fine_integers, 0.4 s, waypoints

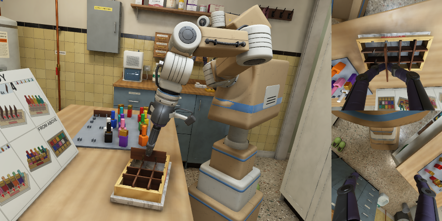R 279 50 1140, 0 0 -100, 0 100 0, 126, tips 0 -74 146, 0 74 147. L -34 686 951, 20 8 -98, -58 81 -5, 0, tips 0 7 145, 0 -7 146. Base. Camera -418 1071 1223, 64 -72 -27, -73 -68 10
27863,5036,113968,4,-31401,43,12610,0,-7438,14612,0,7364,14674,-3431,68587,95061,-9050,27855,235,0,0,663,14488,0,-730,14593,0,0,0

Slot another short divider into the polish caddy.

27875,5036,113968,8,-31404,27,12610,0,-7436,14613,0,7360,14675,-3410,68458,94751,-8997,27680,215,0,0,-1394,13319,0,2416,12509,-3,-1,2
